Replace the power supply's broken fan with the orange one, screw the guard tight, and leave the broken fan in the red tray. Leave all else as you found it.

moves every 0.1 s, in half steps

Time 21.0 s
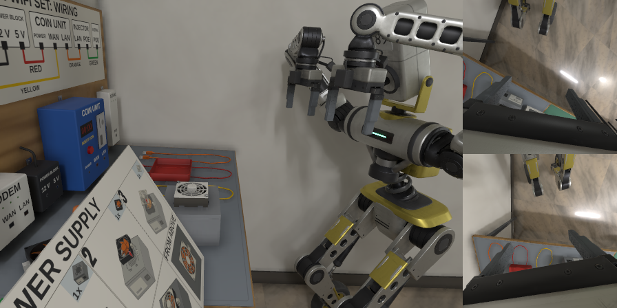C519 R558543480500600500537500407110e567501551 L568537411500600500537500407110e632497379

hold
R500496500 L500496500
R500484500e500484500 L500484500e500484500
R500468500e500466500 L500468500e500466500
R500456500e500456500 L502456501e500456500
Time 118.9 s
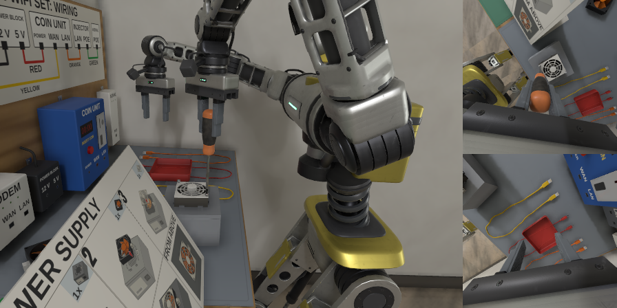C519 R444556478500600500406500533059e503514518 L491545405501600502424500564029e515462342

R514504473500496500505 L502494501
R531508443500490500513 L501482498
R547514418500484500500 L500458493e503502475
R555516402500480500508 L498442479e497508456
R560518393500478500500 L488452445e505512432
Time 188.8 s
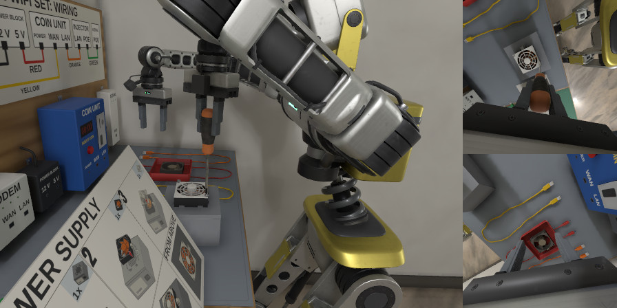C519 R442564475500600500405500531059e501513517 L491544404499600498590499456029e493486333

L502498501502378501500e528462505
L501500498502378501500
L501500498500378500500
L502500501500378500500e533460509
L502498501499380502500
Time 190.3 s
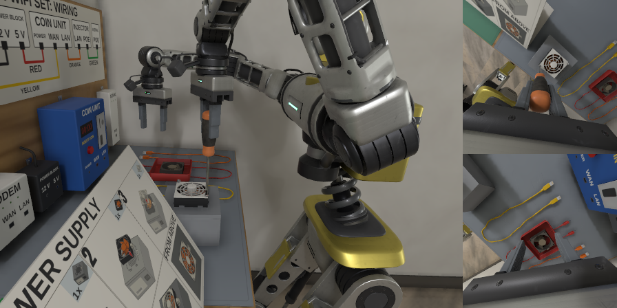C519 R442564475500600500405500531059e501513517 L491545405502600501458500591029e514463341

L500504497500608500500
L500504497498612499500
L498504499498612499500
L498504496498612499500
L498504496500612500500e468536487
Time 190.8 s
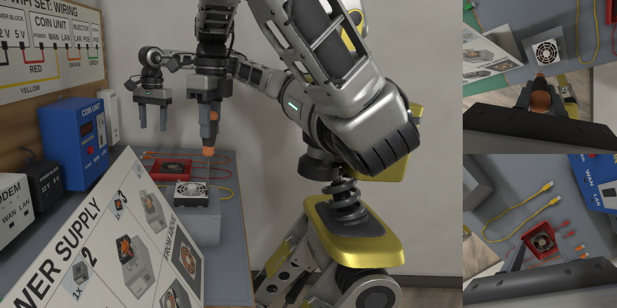C519 R442564475500600500405500531059e501513517 L491545404502600499554500584029e502473336

L498504496500612500500
L497504498498612499500
L496504499498614499500e472534495
L497504498500614500500
L498504499500614500500
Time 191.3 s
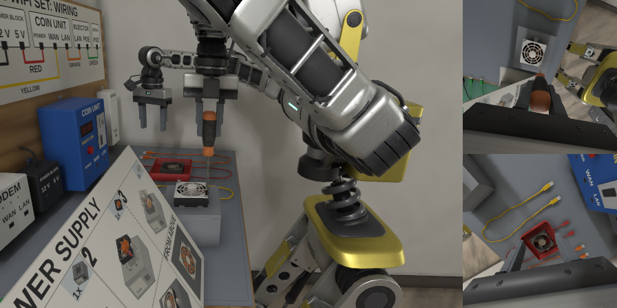C519 R442564475500600500405500531059e501513517 L491545404500600498600500500029e495482334

L497504500499614502500
L497504500499608502500
L497504500500570500500e488518499
L498504499500530500500
L498504499
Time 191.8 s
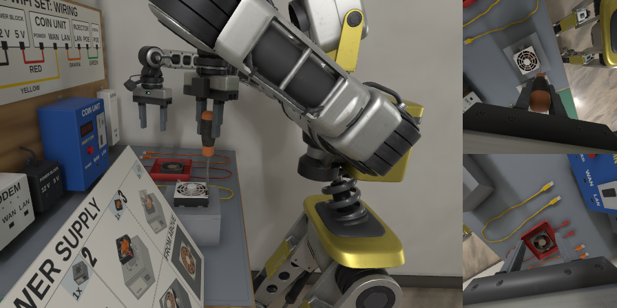C519 R442564475500600500405500531059e501513517 L491546404499600498583500445029e491488333

hold
hold
L498502499499500502500
L498498499499494502500
L498490499499488502500
L497480500499480502500
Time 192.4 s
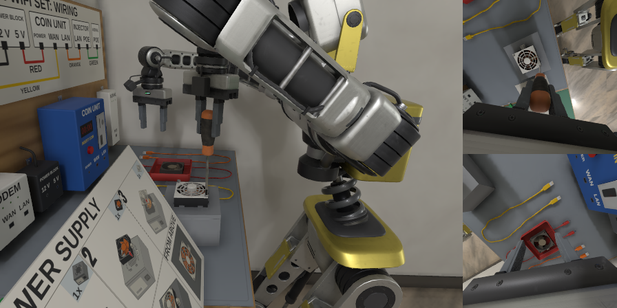C519 R442564475500600500405500531059e501513517 L490544404499600498587500450029e491488333

L493476507499448502500
L488482513502414501500
L484486516502396501500e522466518
L480490518502392501500e523466524
L478494521500392500500e519468528
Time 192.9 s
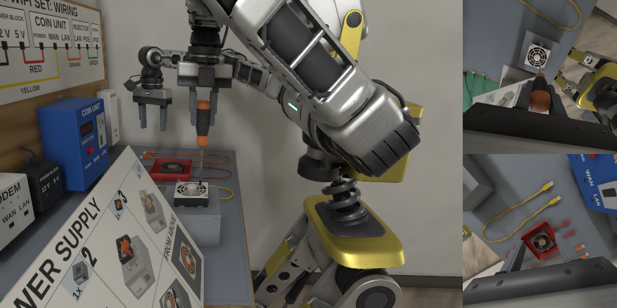C519 R442564475500600500405500531059e501513517 L486540408501600498595500530029e496480337

L475498524500394500500e517472532
L475500524502394501500
L475500524500392503500
L475498524500392503500
L474498526500392500500
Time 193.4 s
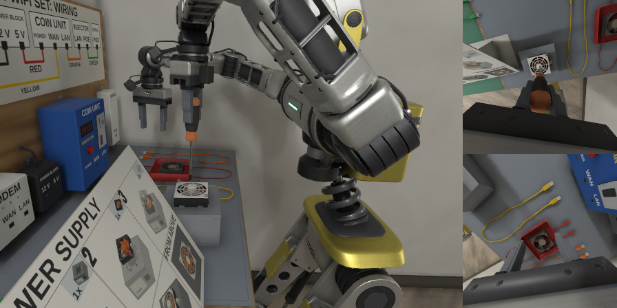C519 R442564475500600500405500531059e501513517 L480540414502600499528500596029e500474346

L473500525500392500500e521480542
L473500525502392501500e523480544
L475500524502394501500e523482544
L476502523500396500500
L483506517500402500500
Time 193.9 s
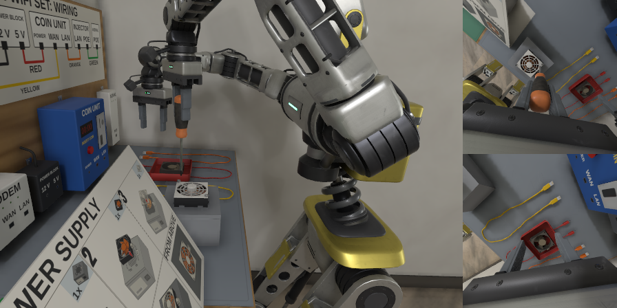C519 R442564475500600500405500531059e501513517 L473541421502600501436500577029e506469357

L489512509499412502500
L495514504499428502500
L499512502500448500500
L500508500500472500500e500500500
L500502500500490500500
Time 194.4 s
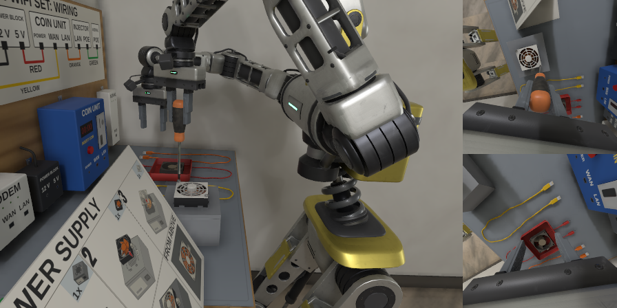C519 R442564475500600500405500531059e501513517 L472544422501600502407500538029e509468362

hold
hold
L500502500
L498506499
L498508499
L500506500500508500500
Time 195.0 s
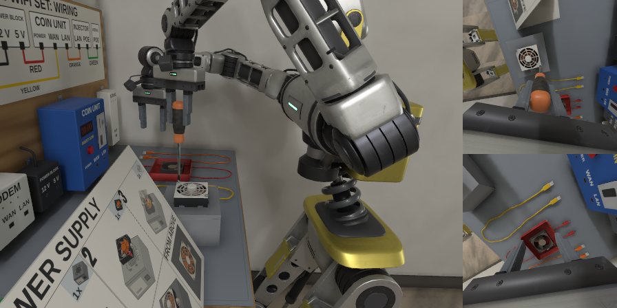C519 R442564475500600500405500531059e501513517 L472544422501600502407500538029e508468362

L500504500500548500500
L501502498501592498500
L500502497501614498500
L500502497501618498500
L501502498500620500500
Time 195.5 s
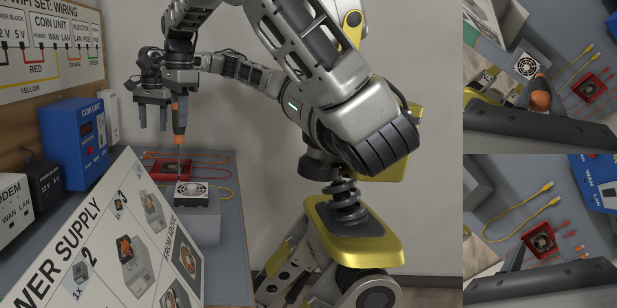C519 R442564475500600500405500531059e501513517 L472545421502600501460500591029e501474357

L501502498500620500500e472528485
L498502499500620500500
L498504499500618497500
L498506499500618500500
L498506499500620500500
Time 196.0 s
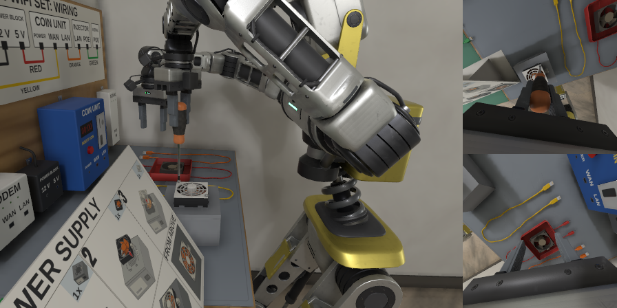C519 R442564475500600500405500531059e501513517 L472545421502600498563500578029e493482354

L497506498501620498500e480528493
L496506499500618497500
L497506500500618500500
L497506500500620500500
L497506500500620500500
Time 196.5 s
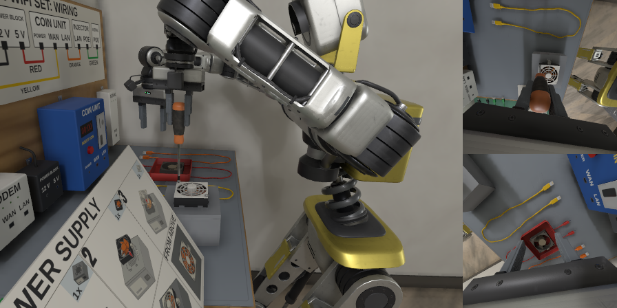C519 R442564475500600500405500531059e501513517 L472545421500600497598500480029e488489352

L497506500500618500500e486524492
L497506500500618500500
L499506502500620500500
L499506502500620500500
L499506502500618500500
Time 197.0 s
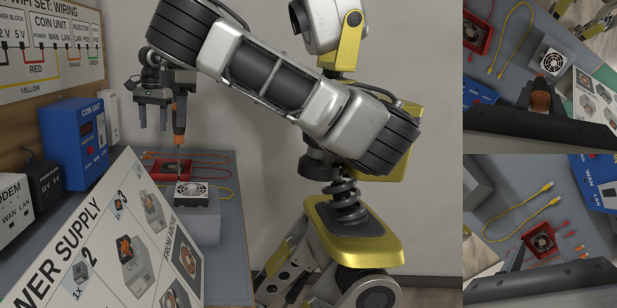C519 R442564475500600500405500531059e501513517 L471545421498600499528500404029e485496351

L499506502500618500500e491522496
L499506502500620500500
L499506502500620500500
L499506502500612500500
L499506502500570500500
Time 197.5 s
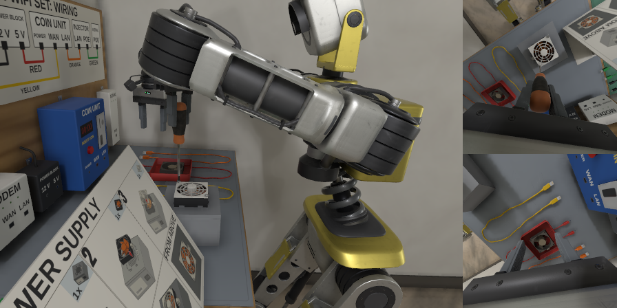C519 R442564475500600500405500531059e501513517 L471545421499600501429500429029e482502350

L499506502500526500500
hold
hold
L499498502
L499490502502492501500
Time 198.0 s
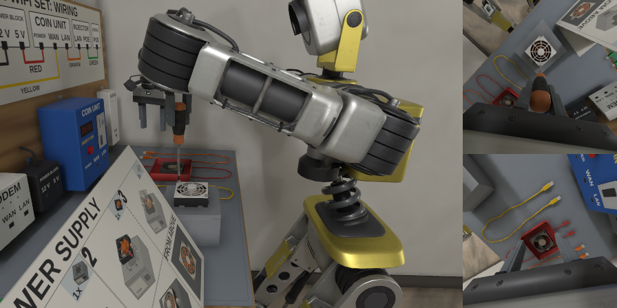C519 R442564475500600500405500531059e501513517 L471545421499600501422500438029e482503350

L500488500500450503500
L500494500500404503500e510472500
L500500500500382500500
L501500498501380498500
L500498497503378500500
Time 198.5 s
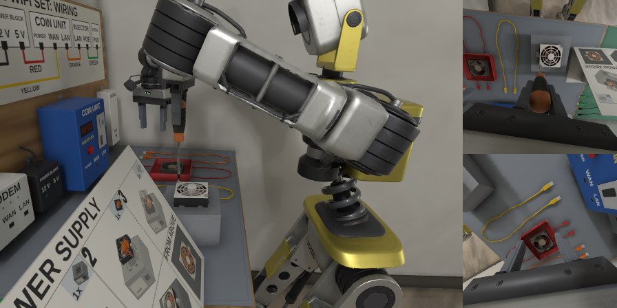C519 R442564475500600500405500531059e501513517 L471544421498600500500500400029e484497351

L500498497502378501500e513472502
L501500498500378500500
L501500498500378500500
L501500498500378500500
L501500498500378500500e515470506
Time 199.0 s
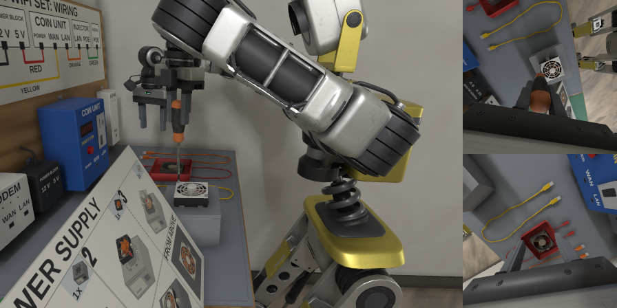C519 R442564475500600500405500531059e501513517 L471544421499600498590500456029e487491351

L502498501500378500500
L502498501500378503500
L501500498500378503500
L503500500500378500500e523470506
L502500501500378500500
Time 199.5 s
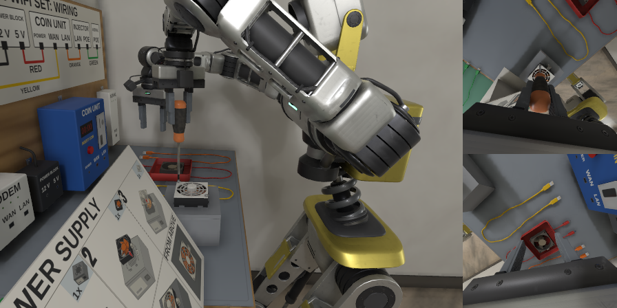C519 R442564475500600500405500531059e501513517 L472544421502600498579500562029e492483353

L502498501500378500500
L502498501502378501500
L502500501502378501500
L499500502500378500500e533466516
L499500502500378500500
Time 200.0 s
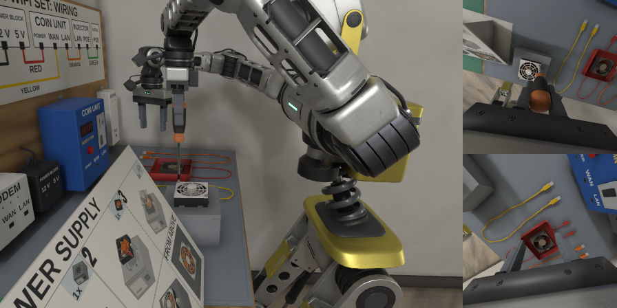C519 R442564475500600500405500531059e501513517 L472544421502600501479500598029e499475356

L499498502499378502500
L502500501500388500500
L500506500500428500500
L500514500500480500500
L500512500498546499500
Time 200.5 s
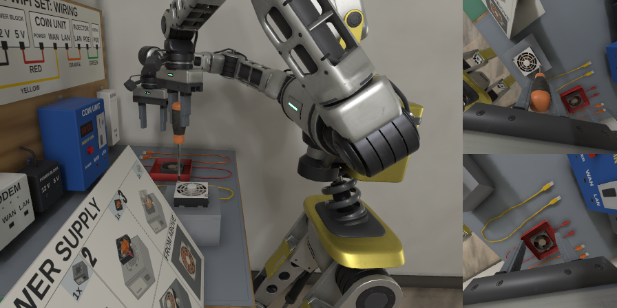C519 R442564475500600500405500531059e501513517 L472545421501600502427500569029e505470360

L501506498500596500500
L500504497501618498500
L500504497501624498500
L498504499500624500500e470530486
L498504499500624500500
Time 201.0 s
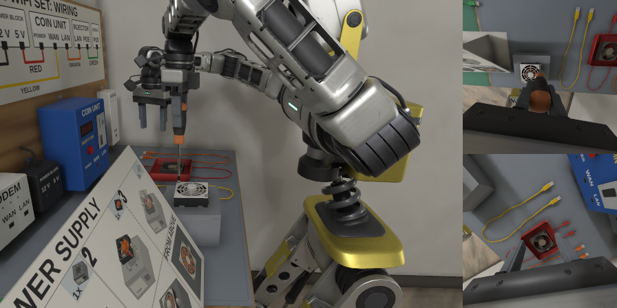C519 R442564475500600500405500531059e501513517 L472545421502600499524500597029e497477355

L497504498500624500500
L497504498501626498500
L497504498501626498500e477530491
L497504500500624500500
L497504500500624500500
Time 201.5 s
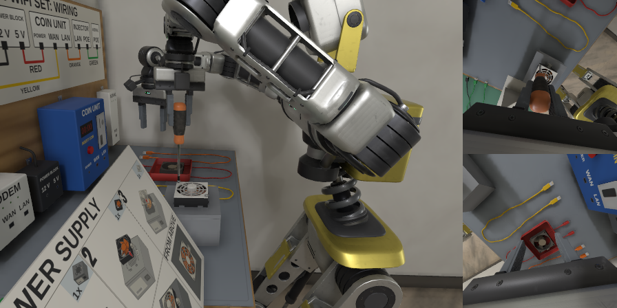C519 R442564475500600500405500531059e501513517 L472545421500600497598500520029e491485353

L497504500500624500500
L496504499501624498500
L497504500501624498500e484526491
L497504500500624500500
L499504502500626500500
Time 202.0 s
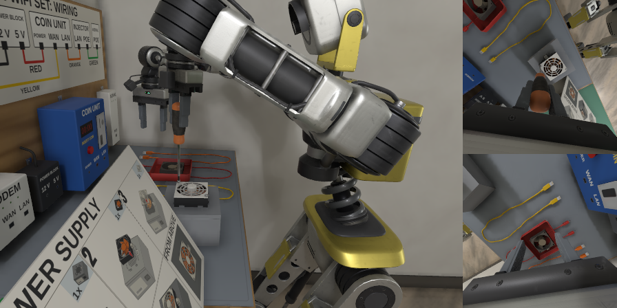C519 R442564475500600500405500531059e501513517 L472545421498600498561500421029e487492351

L496504502500624500500
L496504502501624498500
L499504502501624498500
L499504502500624500500e492524494
L499504502500624500500
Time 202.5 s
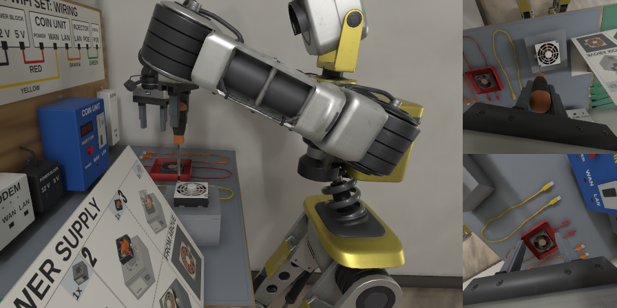C519 R442564475500600500405500531059e501513517 L472545421498600500456499410029e483499350

L499504502501616498500
L499504502501576498500
hold
L500504500
hold
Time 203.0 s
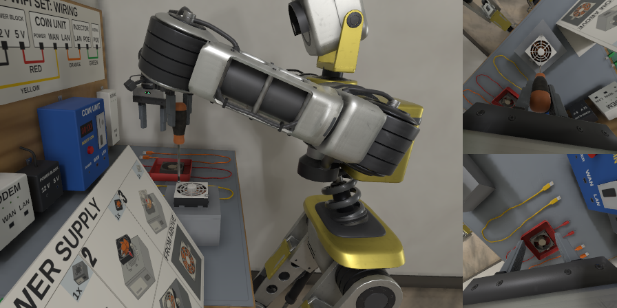C519 R442564475500600500405500531059e501513517 L472545421498600501422500438029e482502350

hold
L500496500500502500500
L500490500500494500500
L498490499502452501500
L498494499502406501500e508474499
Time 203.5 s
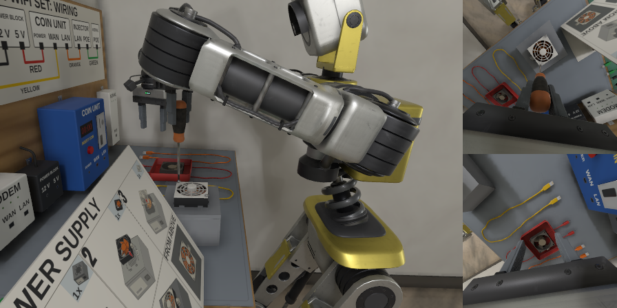C519 R442564475500600500405500531059e501513517 L471544421498600502438500422029e483501350

L498498499500382500500
L498500499500378500500
L498500499500378500500
L500498497502378501500
L501498498502378501500e515470503
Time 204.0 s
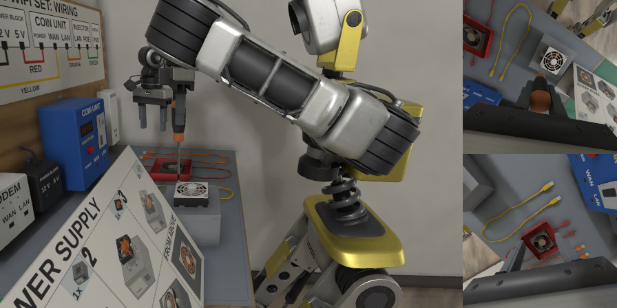C519 R442564475500600500405500531059e501513517 L471544421498600499543500410029e485495351

L501500498500378500500
L501500498500378500500
L501500498502378501500
L501500498502378501500e518470506
L503500500500378500500
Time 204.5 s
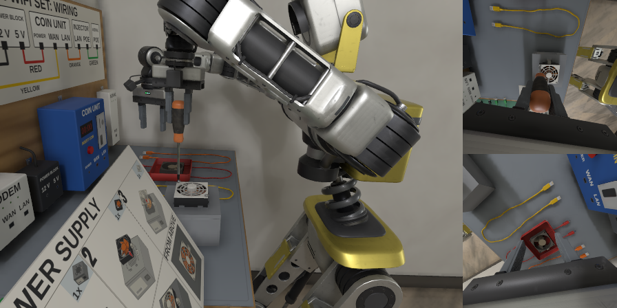C519 R442564475500600500405500531059e501513517 L472544421500600498600500499029e489488352

L502498501500378500500
L502498501500378500500
L502500501500378500500
L502500501499378502500e525466510
L502498501499378502500
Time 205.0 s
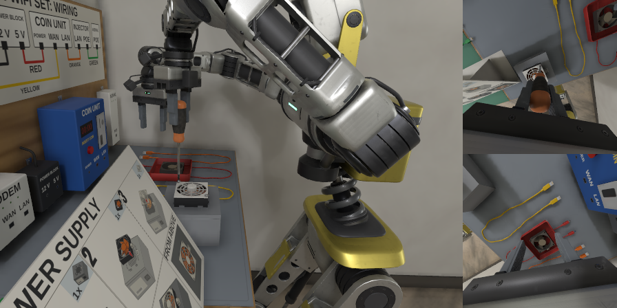C519 R442564475500600500405500531059e501513517 L472544421502600499544500590029e495480354

L502498501500378500500
L500500500502378501500
L499500502500378500500e534468517
L500500503500378500500
L500500503499386502500
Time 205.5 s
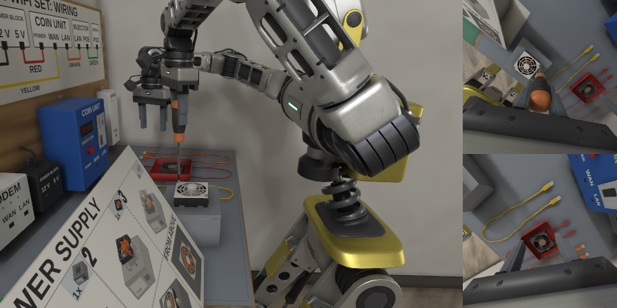C519 R442564475500600500405500531059e501513517 L472544422502600502439500579029e503472358

L500506500500428500500
L500512497500480500500
L500512497500544500500
L501506498500596500500
L498504499498620499500
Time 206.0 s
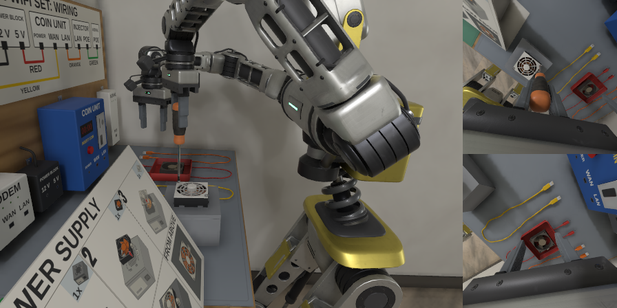C519 R442564475500600500405500531059e501513517 L472545421502600501459500591029e502472358

L498504499498624499500
L500504497500624500500e470530486
L500504497501624498500
L497504498501624498500
L497504498498624499500
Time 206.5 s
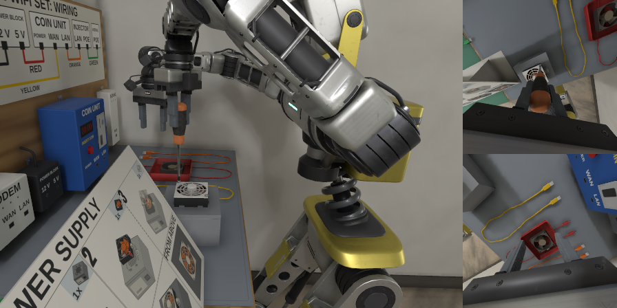C519 R442564475500600500405500531059e501513517 L472545421502600498564500577029e494481354

L498504499500624500500
L497504498500624500500e480528490
L496504499501624498500
L496504499500624500500
L497504500500626500500
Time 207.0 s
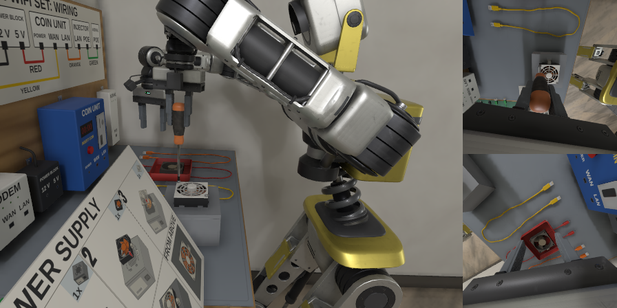C519 R442564475500600500405500531059e501513517 L472545421499600497597500476029e489488352

L497504500500626500500e486526495
L496504502500624500500
L496504502500624500500
L497504500500624500500
L499504502501624498500
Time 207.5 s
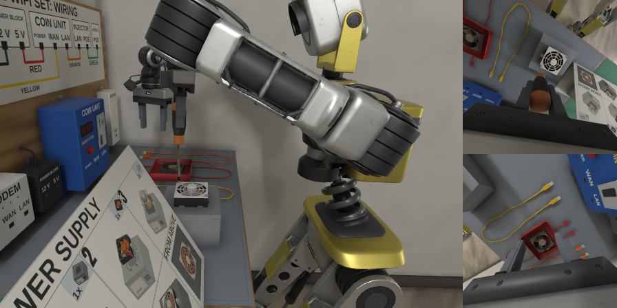C519 R442564475500600500405500531059e501513517 L471545421497600499521500402029e485495351

L499504502500624500500e489524495
L499504502500624500500
L499504502500624500500
L499504502501616498500
L499504502500574500500
